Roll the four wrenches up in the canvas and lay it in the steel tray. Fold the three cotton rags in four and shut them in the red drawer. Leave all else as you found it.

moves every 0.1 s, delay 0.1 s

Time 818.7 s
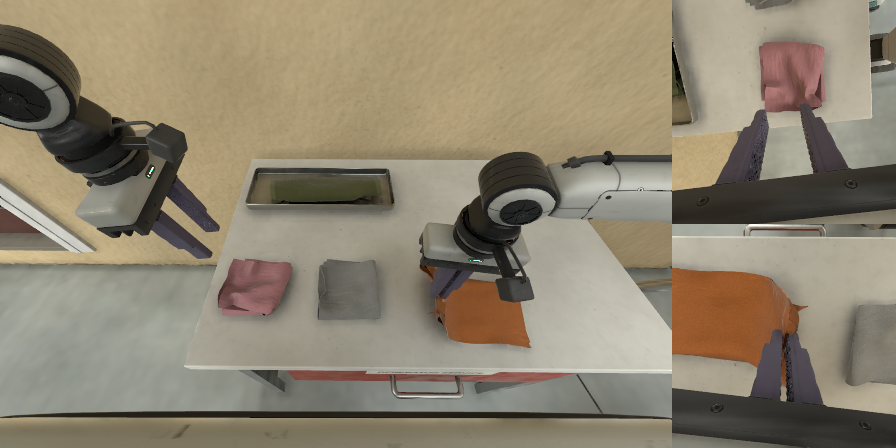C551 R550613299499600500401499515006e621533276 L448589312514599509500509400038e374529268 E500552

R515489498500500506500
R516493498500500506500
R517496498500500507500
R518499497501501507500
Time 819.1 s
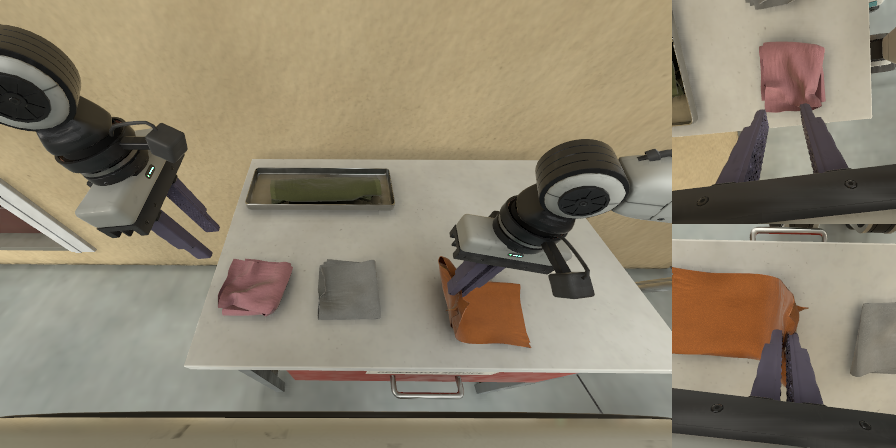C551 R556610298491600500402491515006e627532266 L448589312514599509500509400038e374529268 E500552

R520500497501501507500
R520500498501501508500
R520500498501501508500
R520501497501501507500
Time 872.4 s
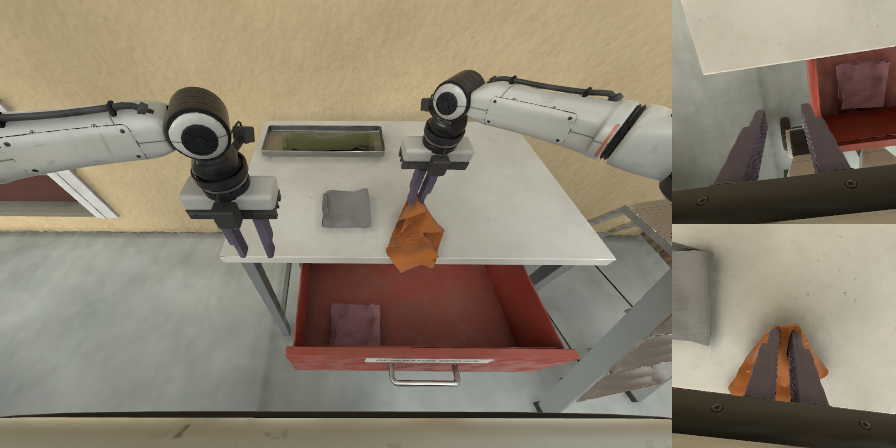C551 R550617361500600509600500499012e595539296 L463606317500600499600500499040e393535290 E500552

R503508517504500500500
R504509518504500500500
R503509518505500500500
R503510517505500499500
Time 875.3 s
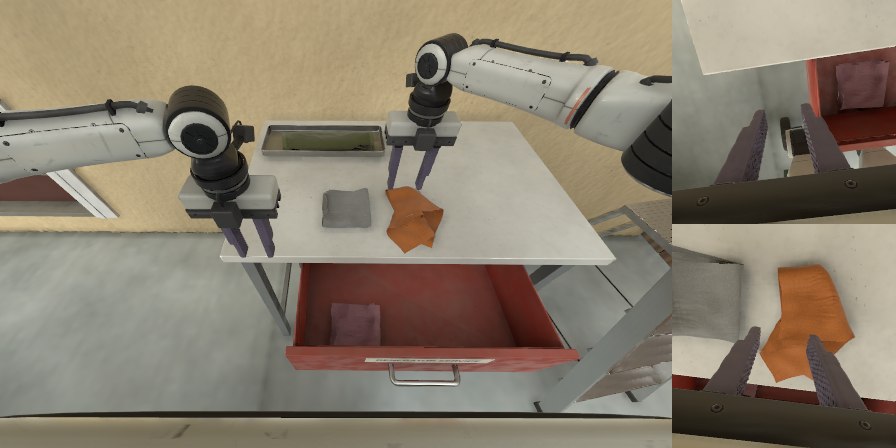C551 R541606361500600500600500499055e584534300 L463606317500600499600500499040e393534290 E500552

hold
hold
R492501501500500501500
R484502502501500502497
R476505502502500502500
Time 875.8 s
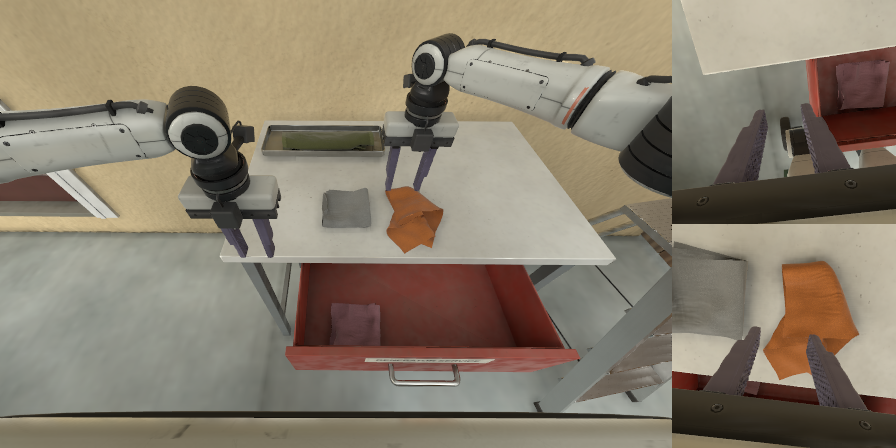C551 R539606362500600500600500499055e583534301 L463606317500600499600500499040e393534290 E500552

R471508502502500503500
R470511503502500503500
R471513503502500503497
R475515502503499504500
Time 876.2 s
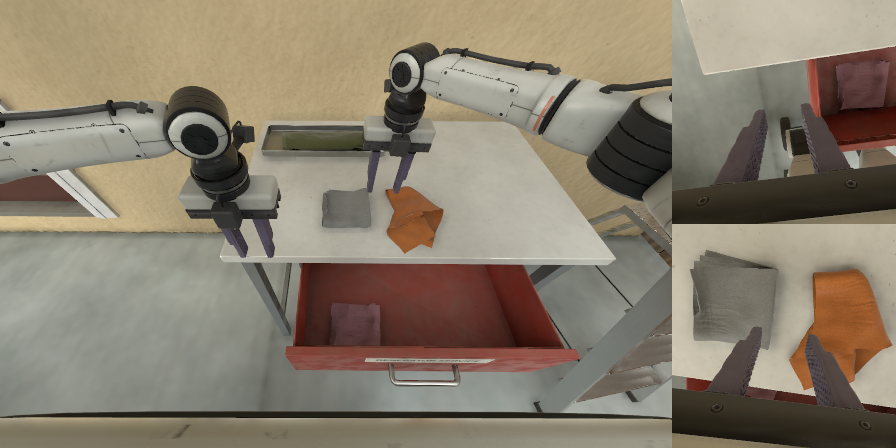C551 R526610363495600503600505499049e575538303 L463606317500600499600500499040e393534290 E500552

R481516502503499504500
R488518501502500503500
R493520501502500503500
R498522501e501509499
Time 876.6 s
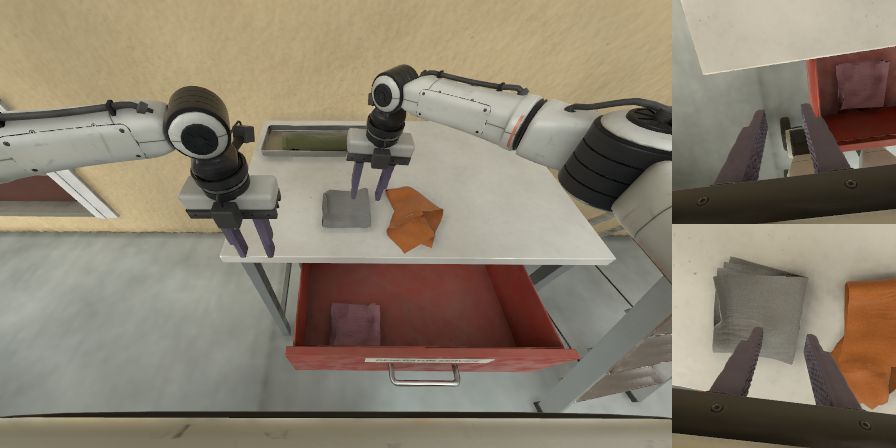C551 R519617363491599506600509500049e574541303 L463606317500600499600500499040e393534290 E500552

R500522501e498509499
R500519500e496508500
R500515499
R500508500
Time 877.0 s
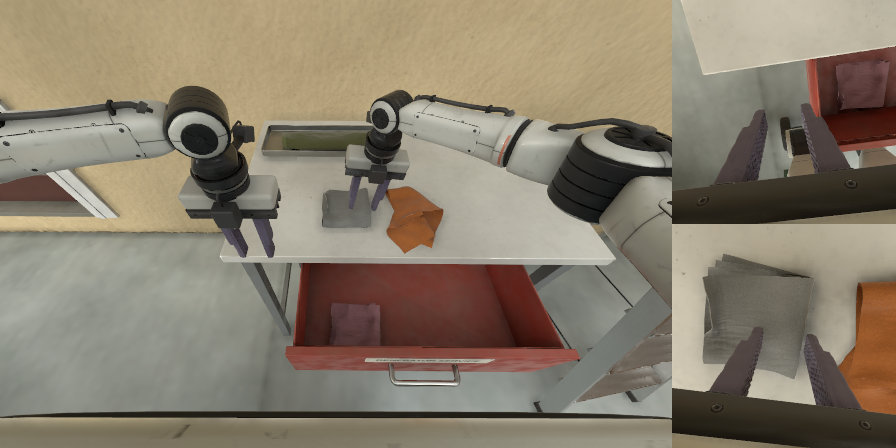C551 R519627364489599507599511500049e573546302 L463606317500600499600500499040e393534290 E500552

hold
hold
hold
R500501500
R500502500
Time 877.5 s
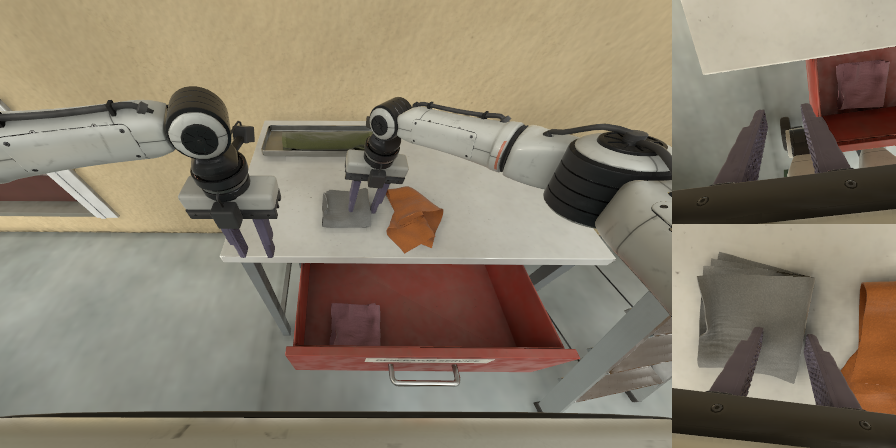C551 R519628364489599507599511500049e573547302 L463606317500600499600500499040e393534290 E500552

R500503500
R500504500
R500504500
R500504500
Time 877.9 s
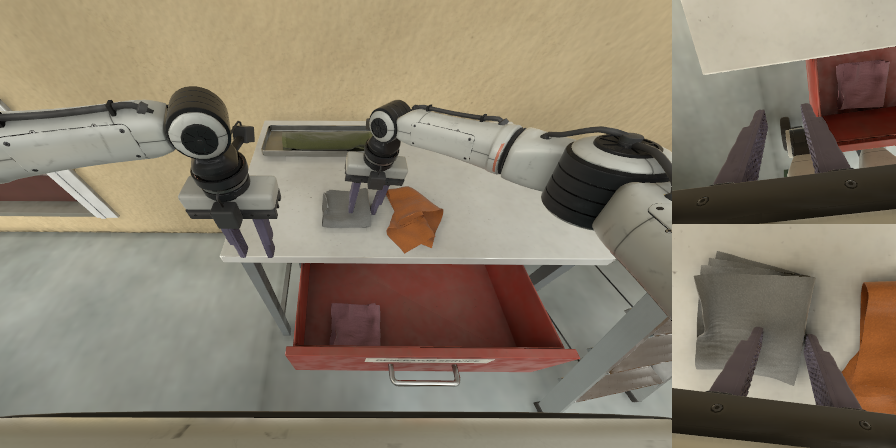C551 R519630364489599507599511500049e572547302 L463606317500600499600500499040e393534290 E500552

R500504500
R500504500
hold
hold
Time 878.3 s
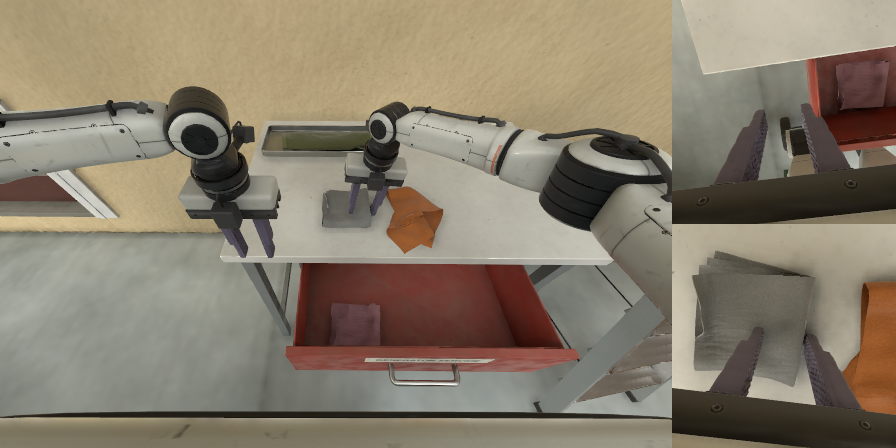C551 R519630364490599507599510500049e572548302 L463606317500600500600500499040e393535290 E500552

R499504500500500501495
R498504500500500502491
R497504500
R496504500500500502487
R494504500500500503500
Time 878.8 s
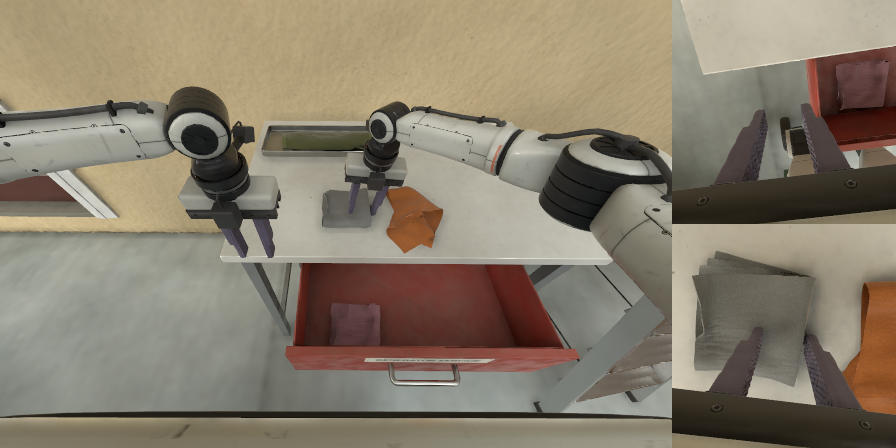C551 R519630364490599507599511500038e572548302 L463606317500600500600500499040e393535290 E500552

R493503499500500504493
R492503499
R494503499500500502496
R493503499
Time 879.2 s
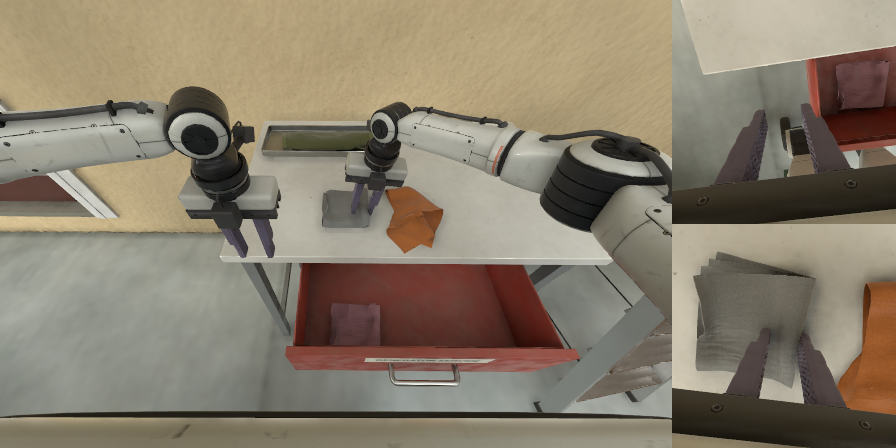C551 R518630364487599507599513500029e572548302 L463606317500600499600500499040e393535290 E500552

R494503500500500501494
R493502499
R495502500500500502496
R495502500
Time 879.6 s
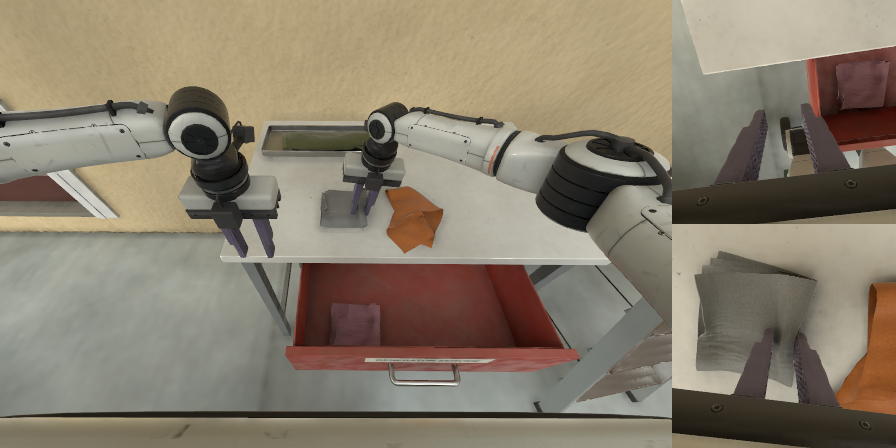C551 R516630364487599507599513500020e571548302 L463606317500600499600500499040e393534290 E500552

R496502500500500501495
R495502500
R497501500
R497501500
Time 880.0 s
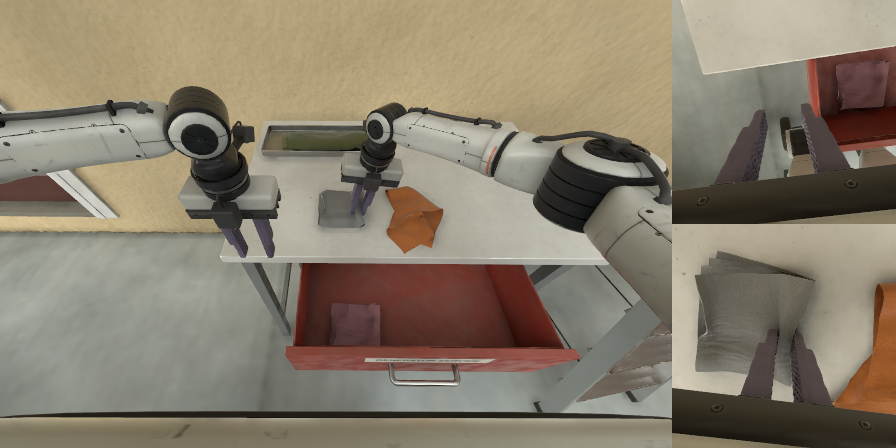C551 R515630364487599507599513500017e570549302 L463606317500600499600500499040e393534290 E500552

hold
hold
R496500500501500500492
R494499500501500500492
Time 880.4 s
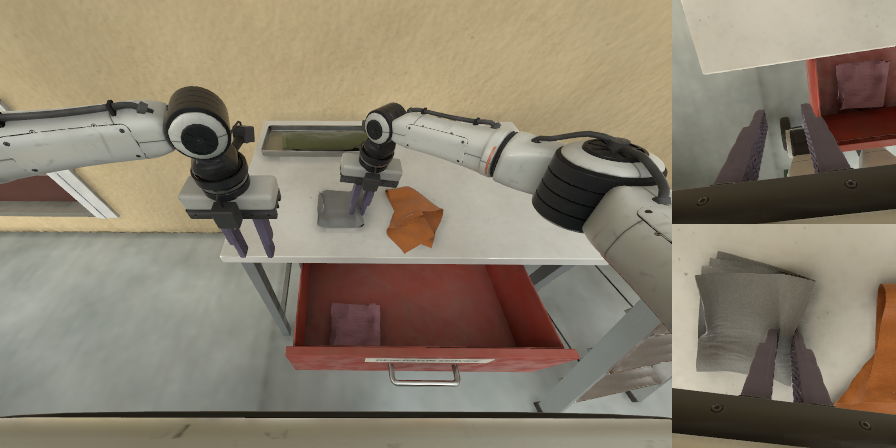C551 R514630364486599507599514500016e570549302 L463606317500600499600500499040e393534290 E500552

R496499500500500500492
hold
R501500501500500501494
R500500501500500500494
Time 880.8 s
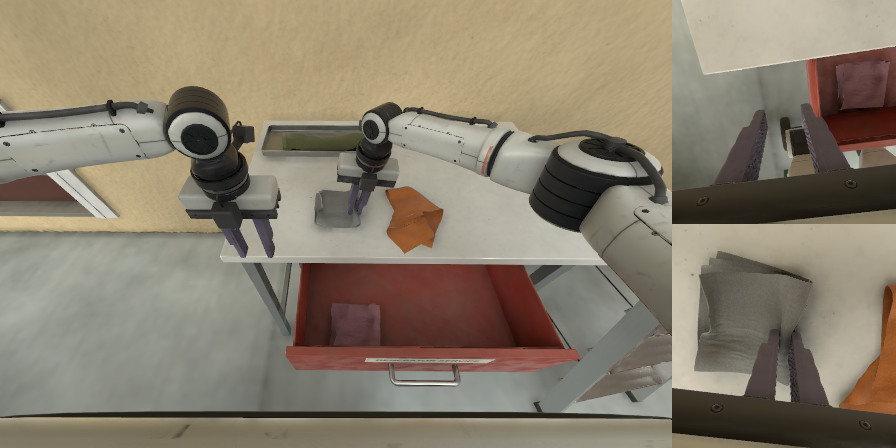C551 R513630364486599507599514500013e570548302 L463606317500600499600500499040e393534290 E500552

R500501500500500500494
hold
hold
hold
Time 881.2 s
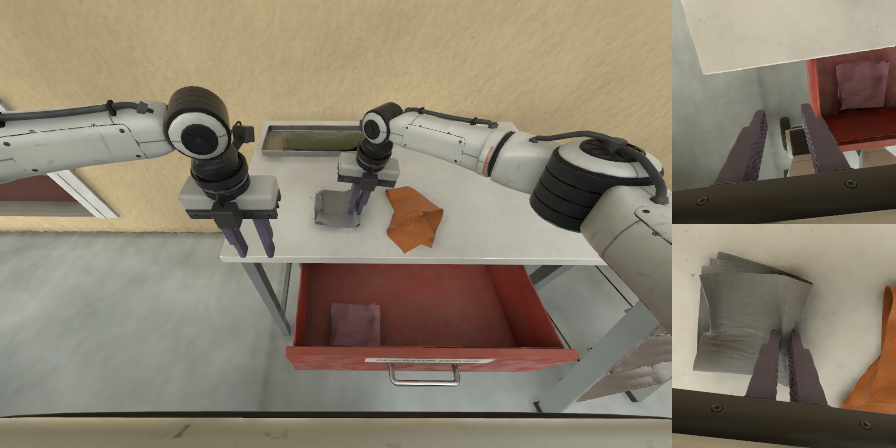C551 R513630364486599507599514500011e570549302 L463606317500600499600500499040e393534290 E500552

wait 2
R500497500
R499493500
R497489500
R496485500
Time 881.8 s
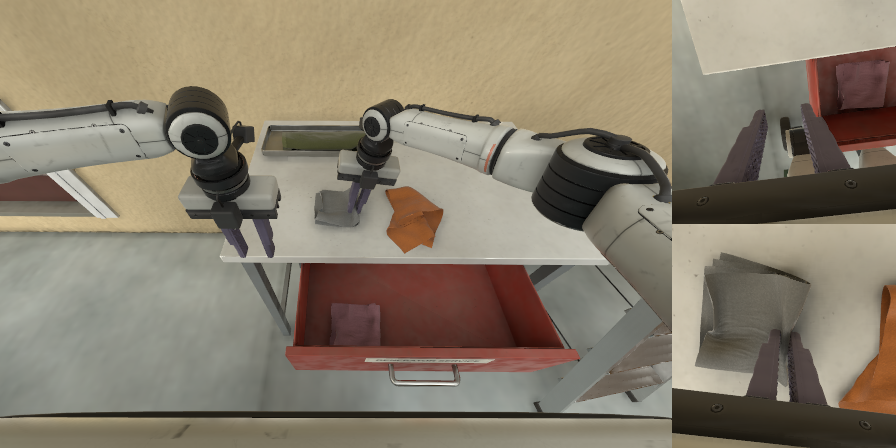C551 R513627364486599507599514500011e570547302 L463606317500600499600500499040e393534290 E500552

R495482500
R495481499500501500500
R495482499500501499500
R496482499
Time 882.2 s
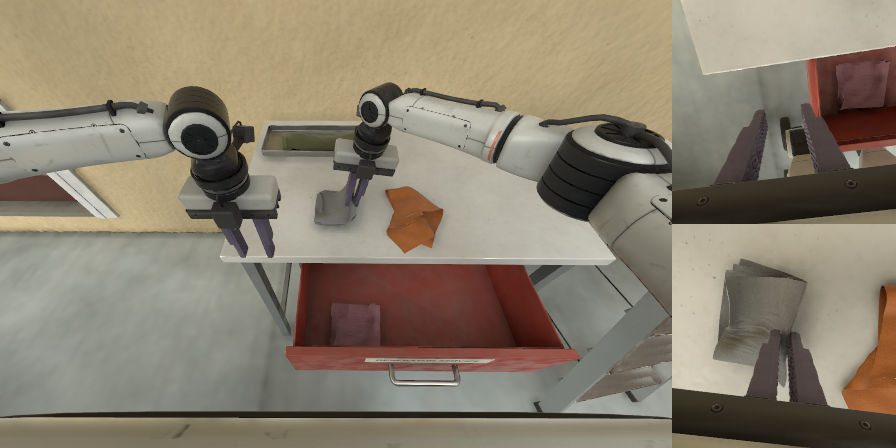C551 R511619363487599508599513499011e570544303 L463606317500600499600500499040e393534290 E500552

R495481499499500499500e496486501
R496481499499500498500
R497481499500500498500
R497482497500500498500
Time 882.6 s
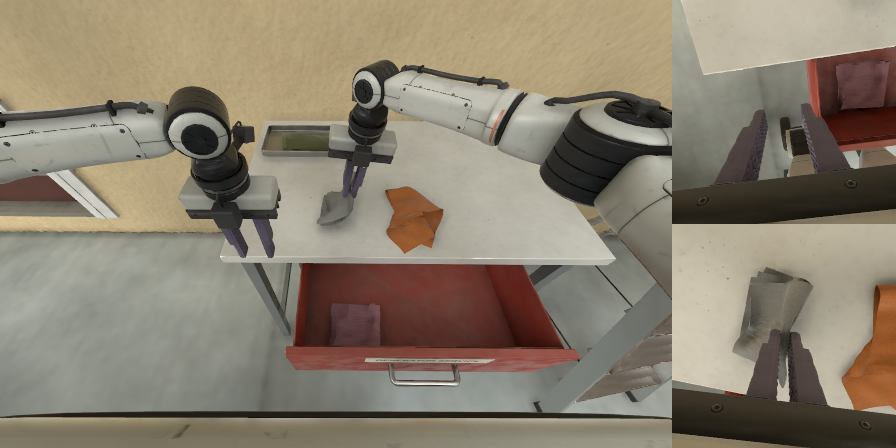C551 R509611363489599507599511499011e568538304 L463606317500600499600500499040e393535290 E500552

R499483496
R500482495499500498500
R502482494499500498500
R502483493499500498500
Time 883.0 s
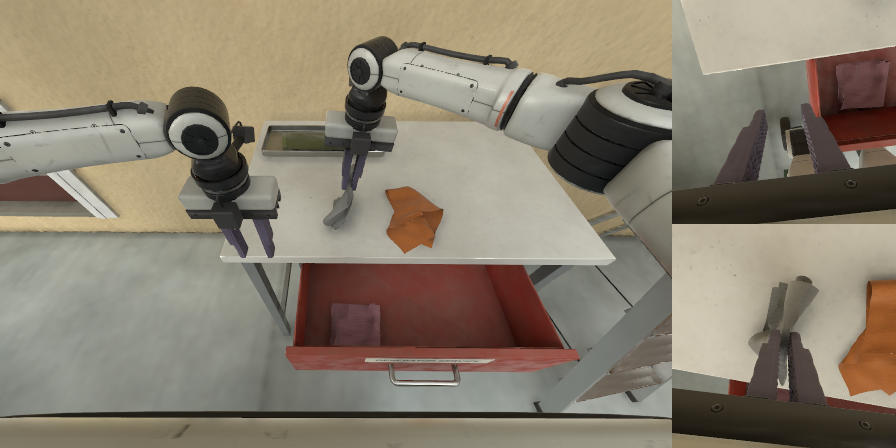C551 R509603361492599506600509499011e568534304 L463606317500600499600500499040e393535290 E500552

R503485492499500498500
R503486491499500498500
R503488493
R503492495499500499500
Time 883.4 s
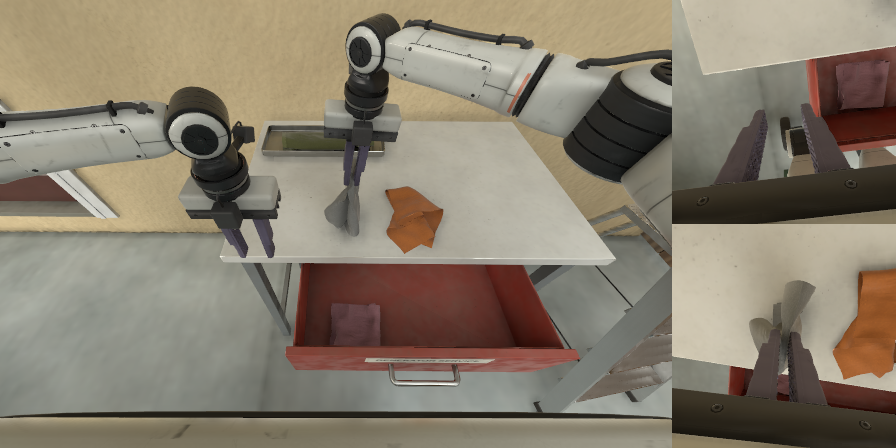C551 R510598358494600506600506499011e570531304 L463606317500600499600500499040e393535290 E500552

R502496497
hold
hold
hold
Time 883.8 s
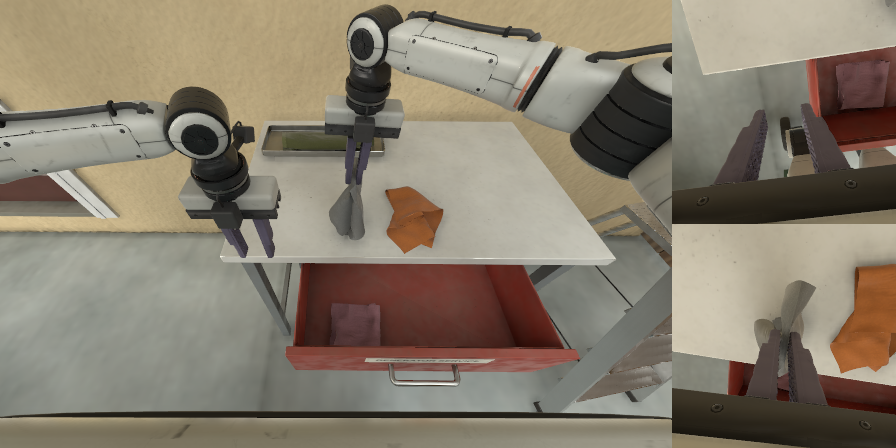C551 R511596357495600505600505499011e570530303 L463606317500600499600500499040e393535290 E500552

hold
hold
hold
hold
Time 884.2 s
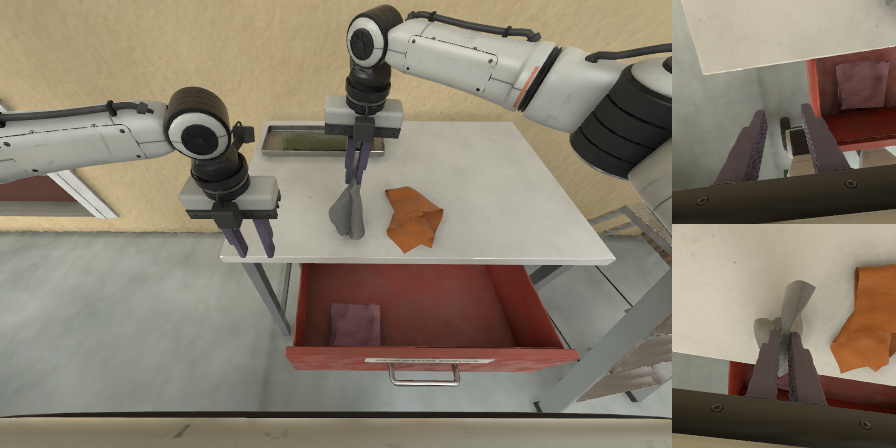C551 R511596357495600505600505499011e570530303 L463606317500600499600500499040e393535290 E500552

hold
hold
hold
hold
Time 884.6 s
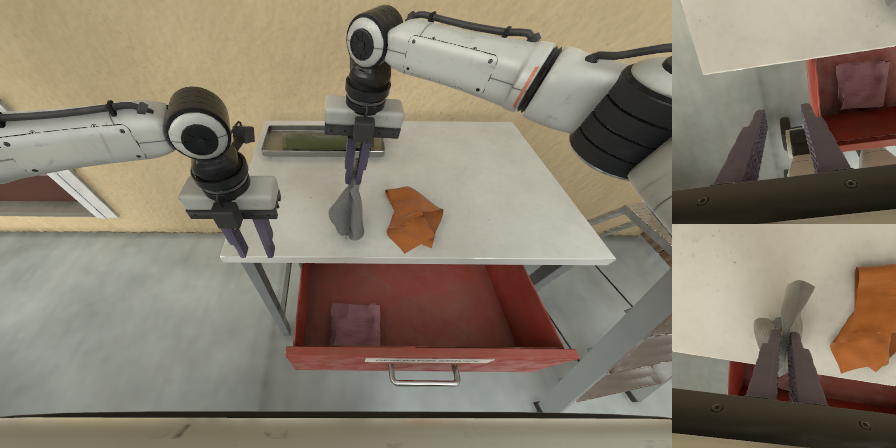C551 R511596357495600505600505499011e570530303 L463606317500600499600500499040e393535290 E500552

hold
hold
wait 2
R501496497
R503492494499500499500
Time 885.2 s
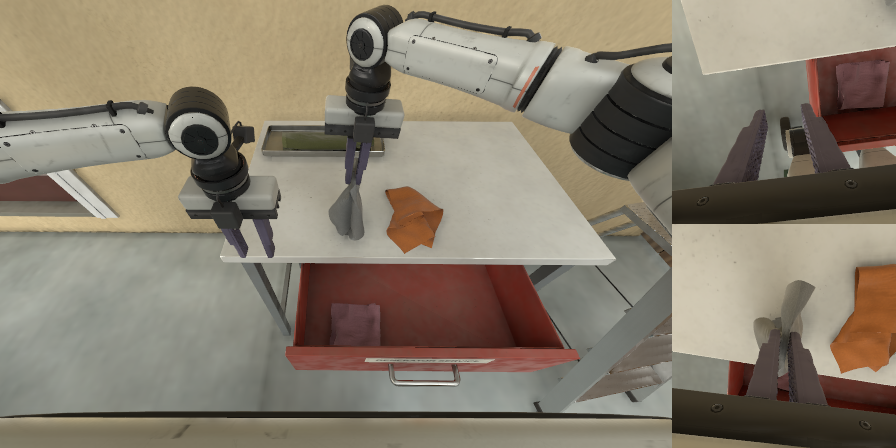C551 R511596356495600505600505499011e571530303 L463606317500600499600500499040e393535290 E500552

R505487490498500499500
R507485487497500499500e508490498
R508488484497500499500e511489497
R509493482497500499500
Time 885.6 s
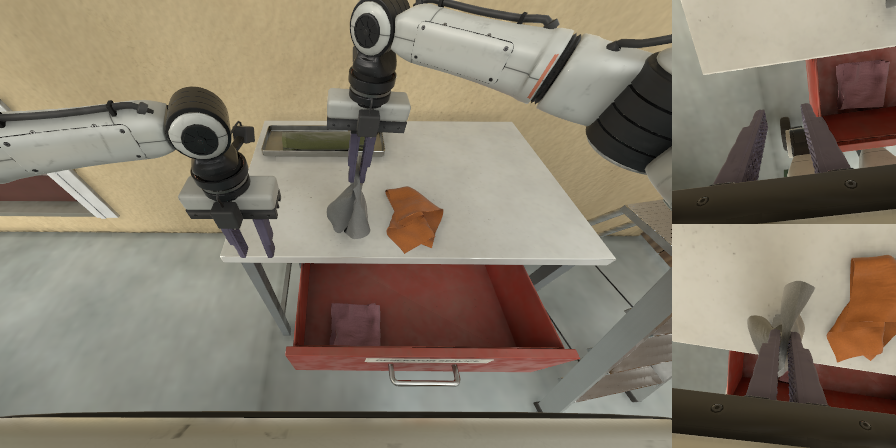C551 R513590352496600502600504499011e575526302 L463606317500600499600500499040e393535290 E500552

R509497481
R508498480498500499500
R509499479
R509500478
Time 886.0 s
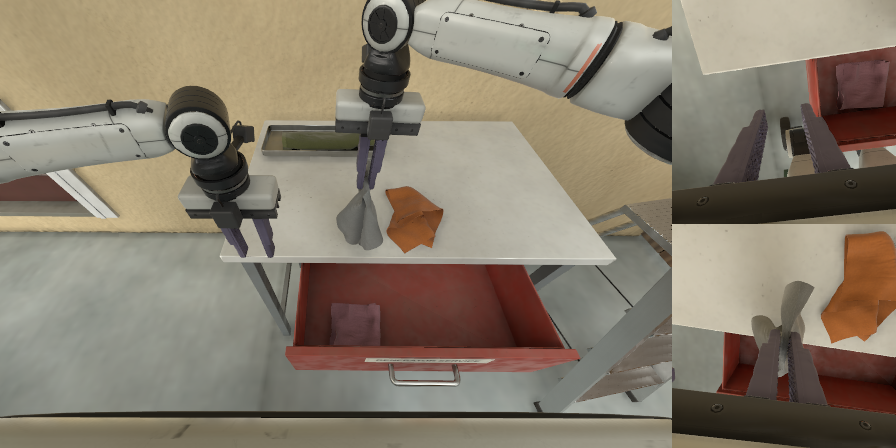C551 R517589343497600500600503499011e582525301 L463606317500600499600500499040e393534290 E500552

R509501477499500499500
R509501477498500499500
R509501477498500499500
R509501477498500499500
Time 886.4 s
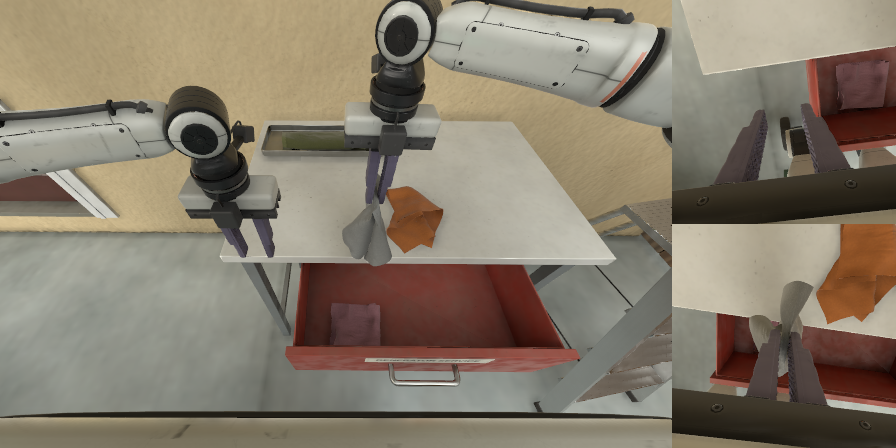C551 R521589333498600499600502499011e589526298 L463606317500600499600500499040e393534290 E500552

R509501477
R509501477499500499500e513497494
R509501478e512497494
R509502478499500500500e514499493
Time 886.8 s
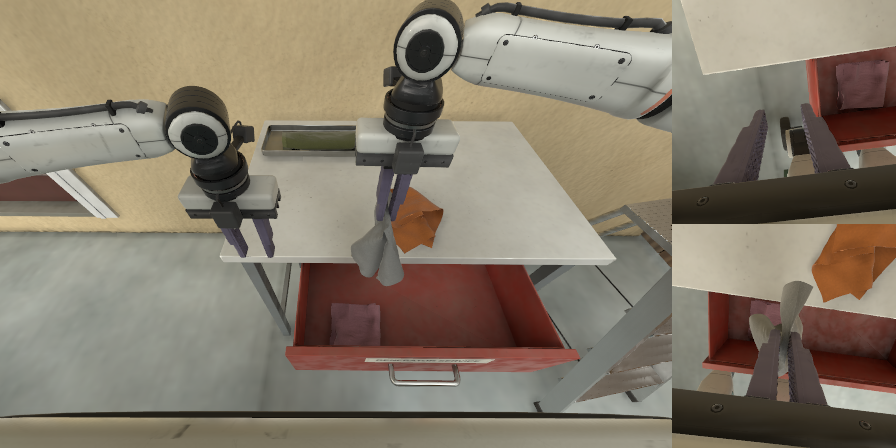C551 R525590323500600498600500499011e595525295 L463606317500600499600500499040e393534290 E500552

R509505477
R510508476499500501500
R510510476
R509511478500500501500
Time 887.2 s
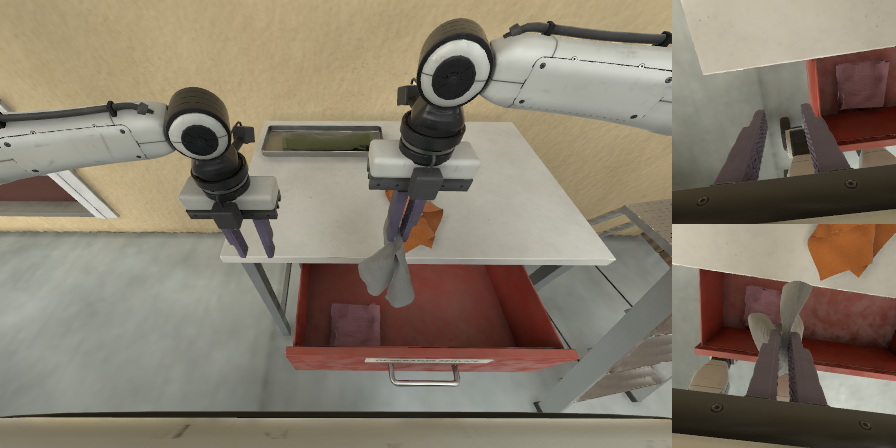C551 R529593313498600497600502499011e602527292 L463606317500600499600500499040e393535290 E500552

R508513482499500501500
R507514486499500501500
R504514492500500501500
R503515496500500501500
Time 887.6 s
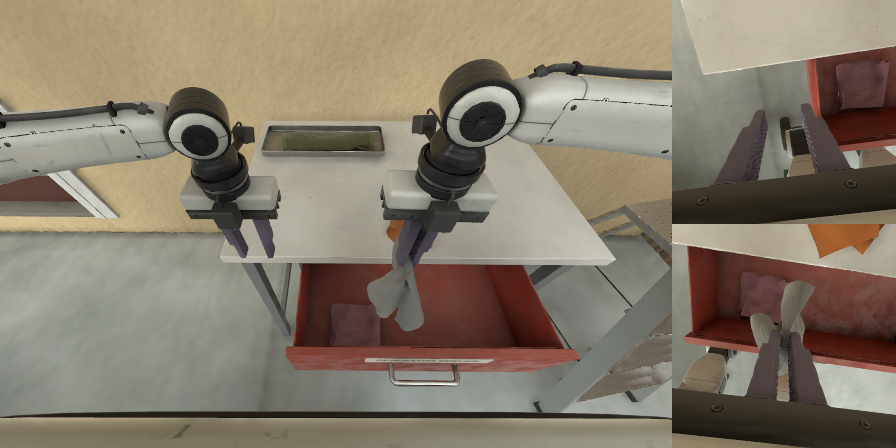C551 R532598306497600496600503499011e606529289 L463606317500600499600500499040e393535290 E500552

R503517498500500501500
R503518499500500501500
R502519499500500501500
R501521499500500502500
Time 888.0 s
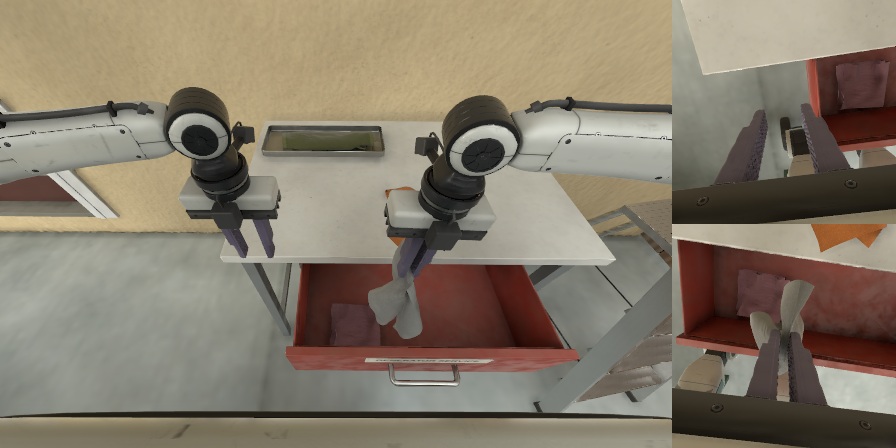C551 R533605304495600496600505499011e609533287 L463606317500600499600500499040e393535290 E500552

R501523499
R502524499e503507498
R501525500501500501500
R501525500
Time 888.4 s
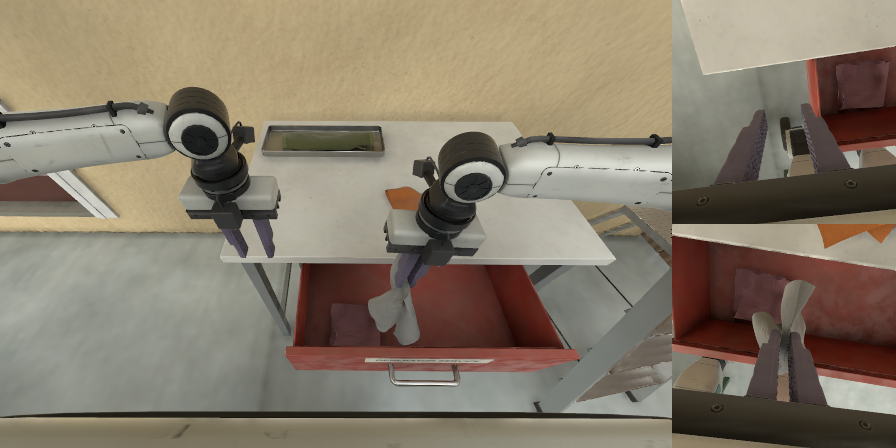C551 R534616304493600496600507499011e610539286 L463606317500600499600500499040e393534290 E500552

R501526500500500501500
R501525500
R500520500500500501500
R500514500
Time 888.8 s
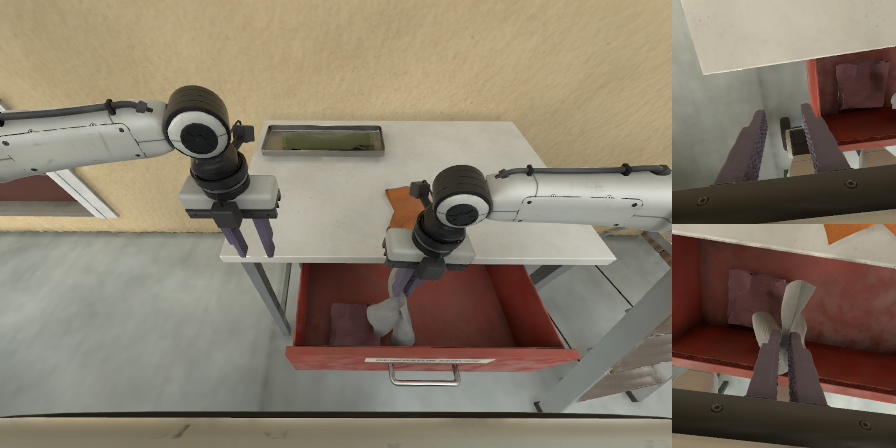C551 R534627304492600496600508499011e610544286 L463606317500600499600500499040e393534290 E500552

R500508500
hold
hold
hold
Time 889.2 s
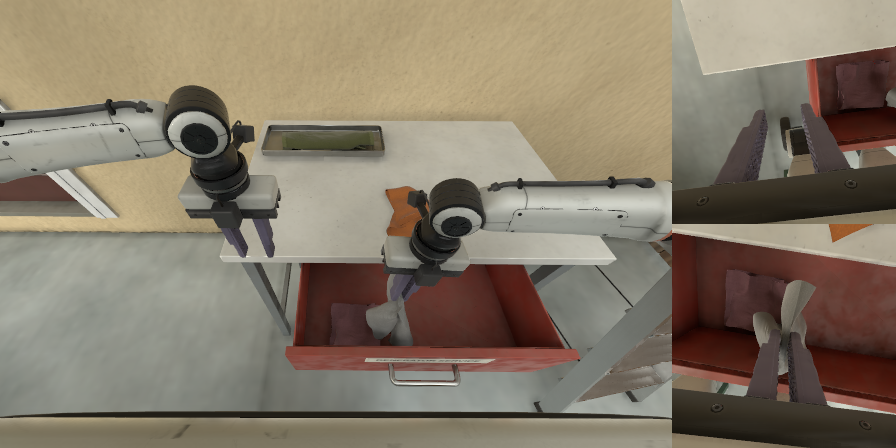C551 R534630304491600497600509499011e610545286 L463606317500600499600500499040e393534290 E500552

hold
hold
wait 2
R500503501500500501500
R500506503
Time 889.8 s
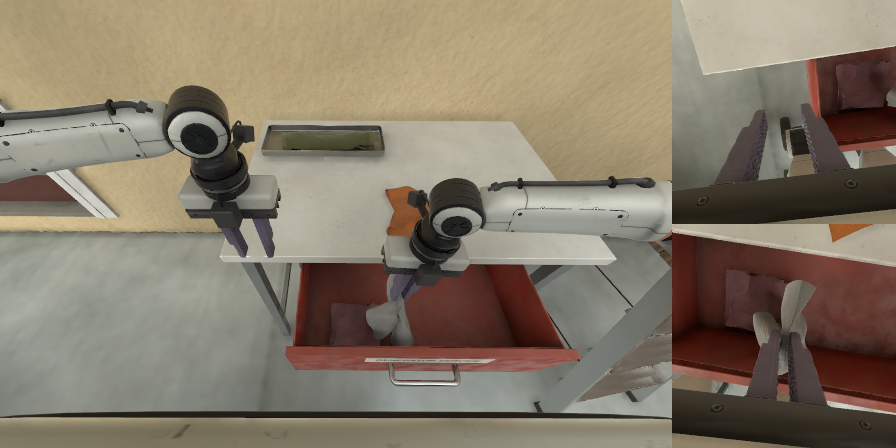C551 R534630304491600497600509499011e610545285 L463606317500600499600500499040e393534290 E500552

R500508504500500502500
R499510505500500503500
R500512506500500503500
R500513505501500503500
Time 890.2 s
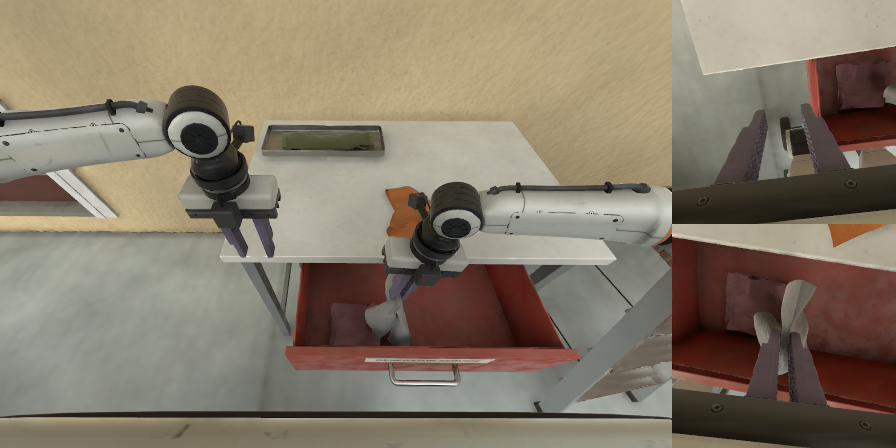C551 R534634306488599496599512499011e610548284 L463606317500600499600500499040e393534290 E500552

R502513504501500503500
R504512503500500503500
R507512502500501503500
R509512502500501502500
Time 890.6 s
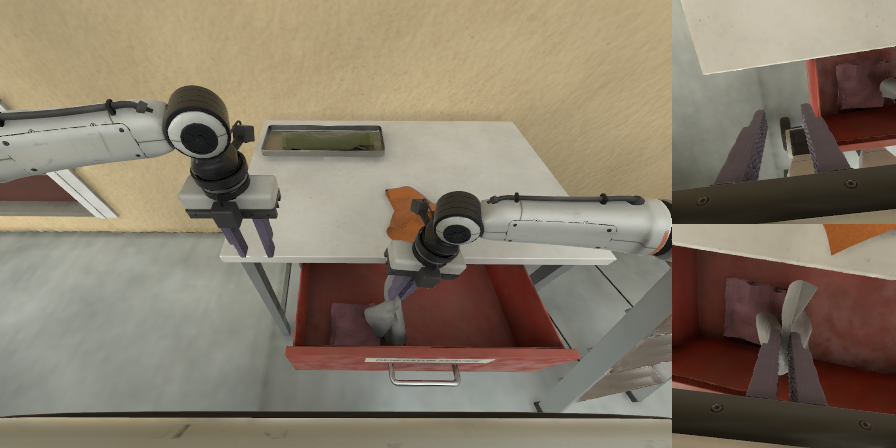C551 R535639307483599497599517499011e613550282 L463606317500600499600500499040e393534290 E500552

R509511502500500502500
R509511502500500502500
R510510501501500501500
R510510501501500501500
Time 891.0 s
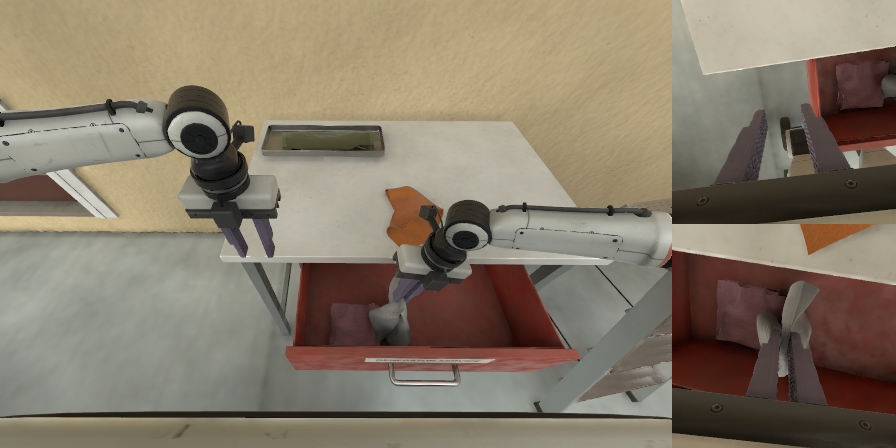C551 R538644308480598497598519498011e615552279 L463606317500600499600500499040e393534290 E500552

R511510501501500501500e506499494
R511509501501500501500
R511509501501500501500
R511509500500500501500
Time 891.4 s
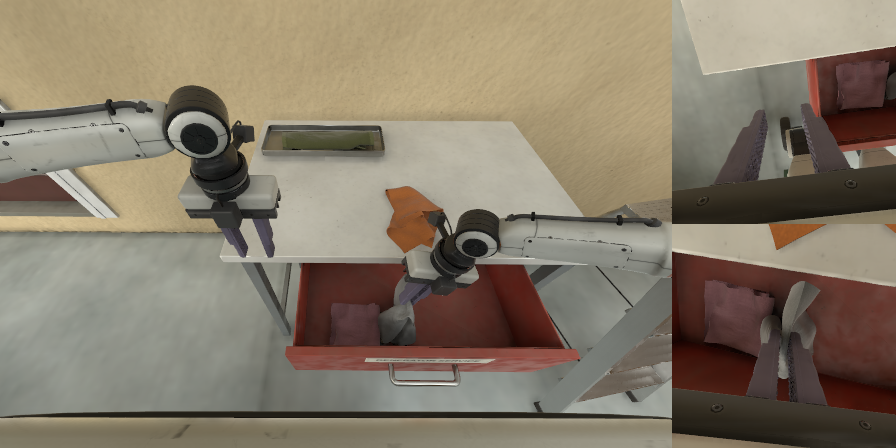C551 R543648309479598498598521499011e617552276 L463606317500600499600500499040e393534290 E500552

R511509500
R512510500
R512510500501500500500
R511509500
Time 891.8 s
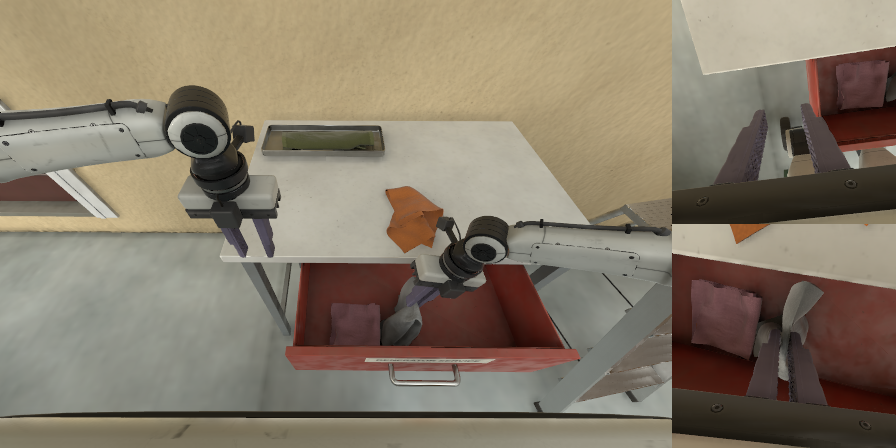C551 R548652309478597498598522499011e619553273 L463606317500600499600500499040e393534290 E500552

R511509500
R511510500
R511510500
R511509500501501500500
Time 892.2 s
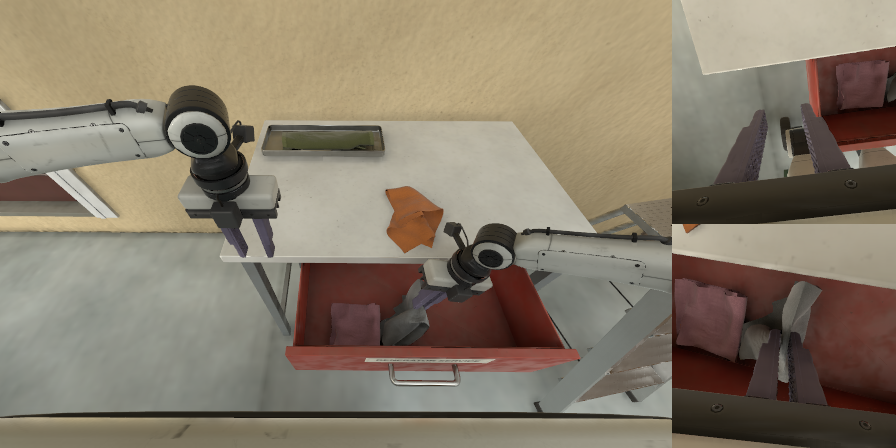C551 R553656309478597499597522499010e621554271 L463606317500600499600500499040e393534290 E500552

R511508500
R511508500
R508506500
R505505500
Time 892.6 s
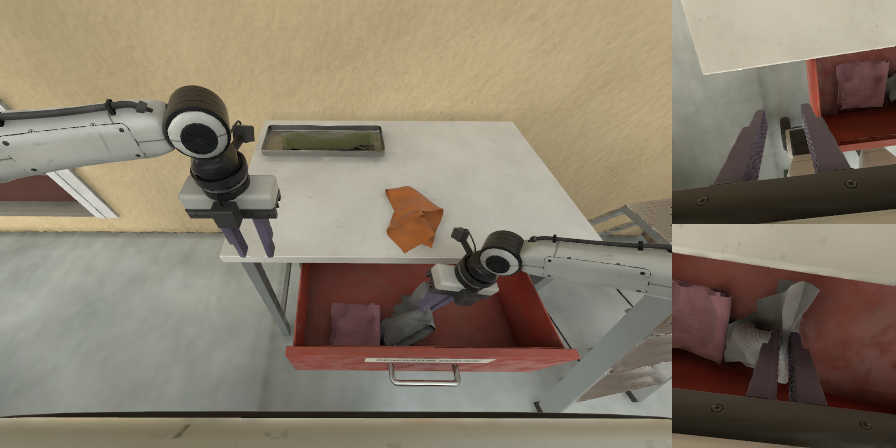C551 R558661309477597500597523499011e622555268 L463606317500600499600500499040e393534290 E500552

hold
hold
hold
hold
hold
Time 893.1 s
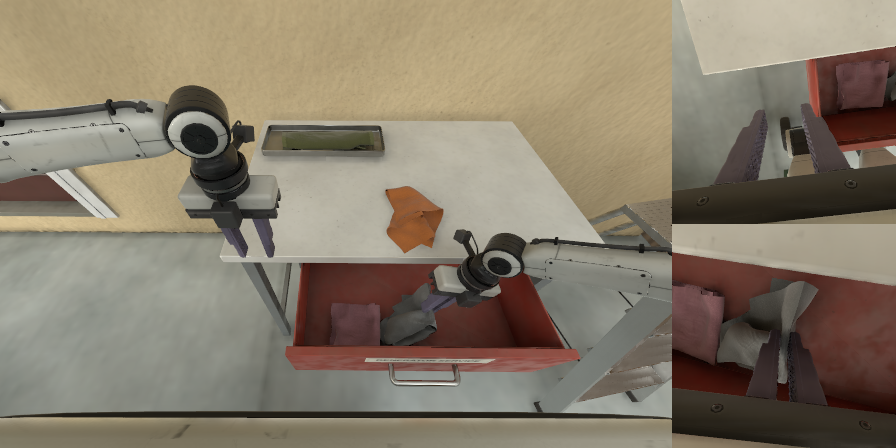C551 R559661309477597500597523499011e622555268 L463606317500600499600500499040e393534290 E500552

hold
R502501500
R504503500500500499500
R506506500500500498500
R507508500500500497500
R507509500500500497500
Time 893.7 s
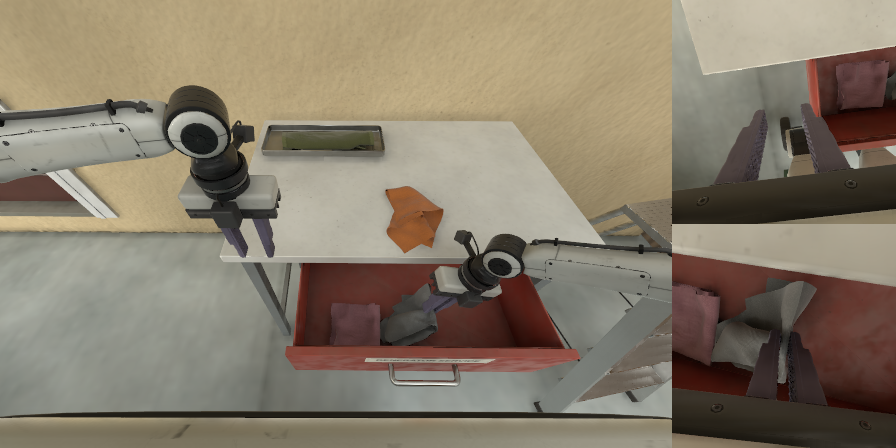C551 R561663309479598500598521499011e622556268 L463606317500600499600500499040e393534290 E500552

R507509500500500497500
R507509500500500497500
R505509500500500497500
R504507500500500497500
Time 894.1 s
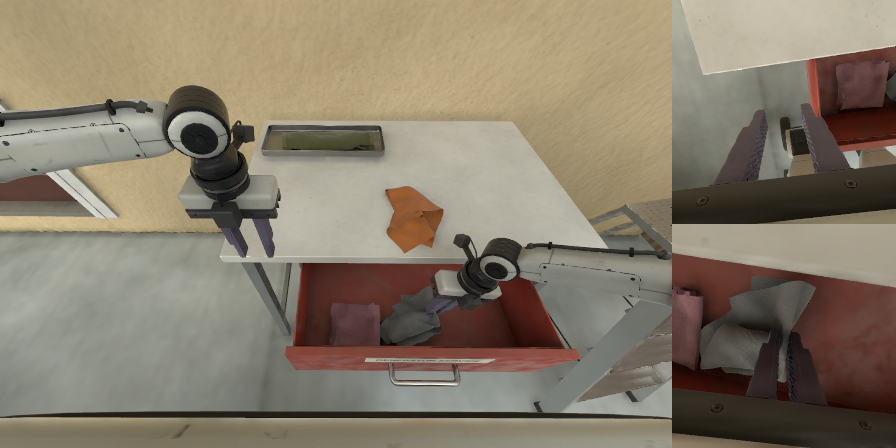C551 R564667309484599500599516499011e621557269 L463606317500600499600500499040e393534290 E500552

R503505499e497499504
R501503500
R500501501
hold
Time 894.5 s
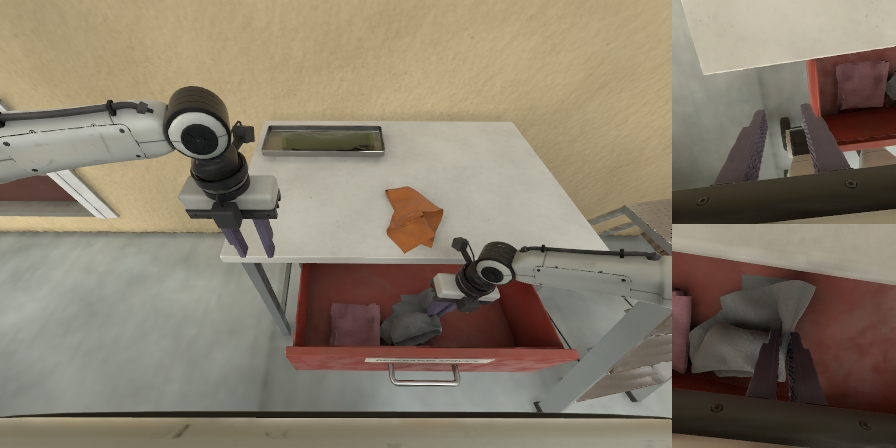C551 R565669309486599500599514499011e620557270 L463606317500600499600500499040e393535290 E500552

hold
hold
R504500500500500500516
R509499500500500499540
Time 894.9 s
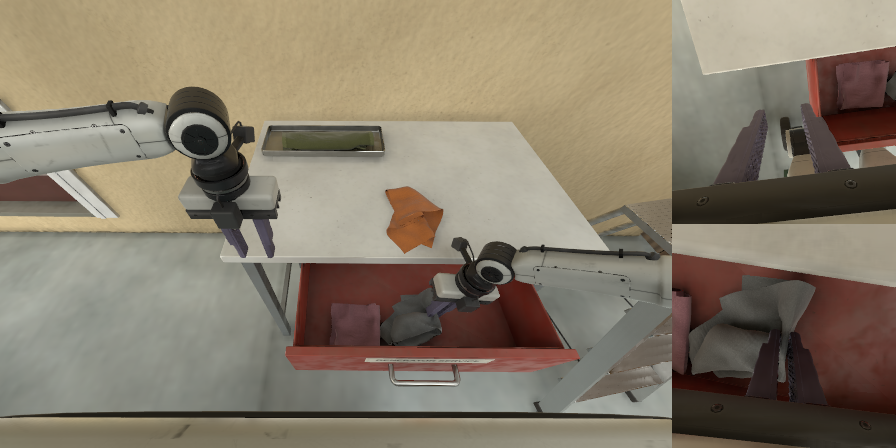C551 R565669309486599500599514499011e620557270 L463606317500600499600500499040e393535290 E500552

R511496500
R510492500500500498500
R507486500500500497500
R502482500
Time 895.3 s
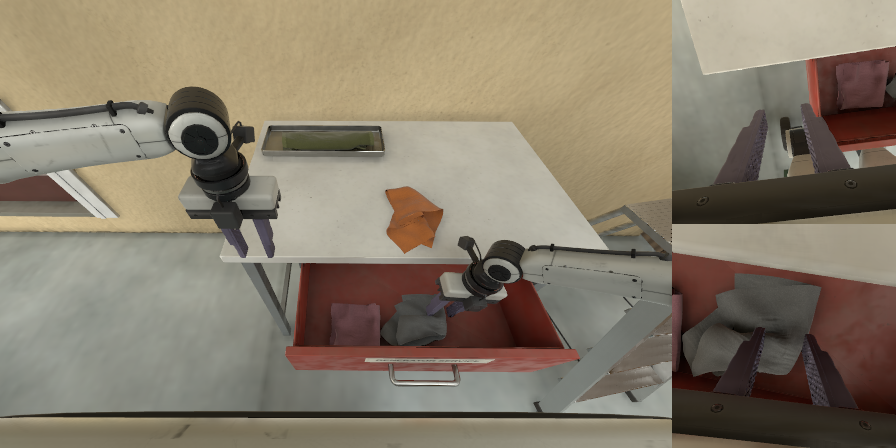C551 R569668308487599500599513499051e622556268 L463606317500600499600500499040e393535290 E500552

R499480500500500498500
R499478500
R498478500500500499500
R498479501
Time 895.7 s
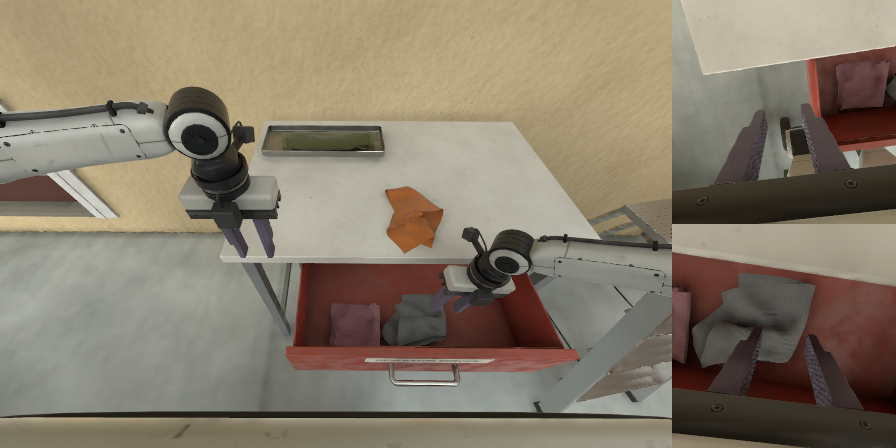C551 R569658308490600500600510499051e625551267 L463606317500600499600500499040e393534290 E500552

R498480501
R496479501
R495479501
R496480502
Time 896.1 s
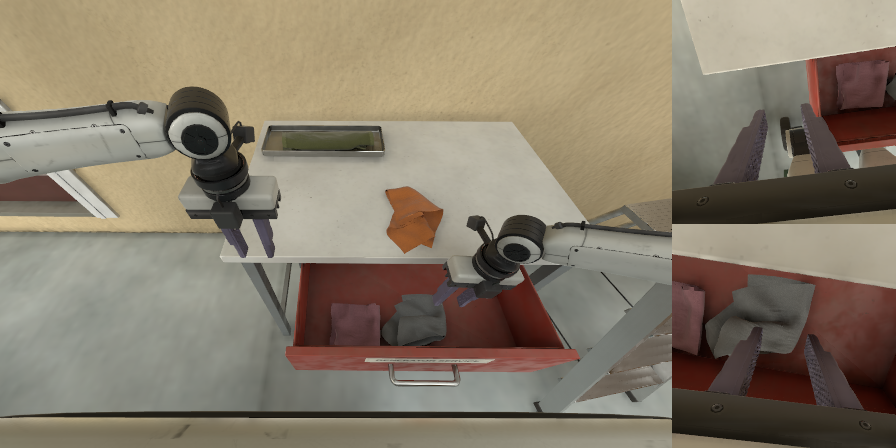C551 R568648309491600500600509499051e626548266 L463606317500600499600500499040e393534290 E500552

R496482501e500490503
R495483502e500491503
R495486502
R497490501
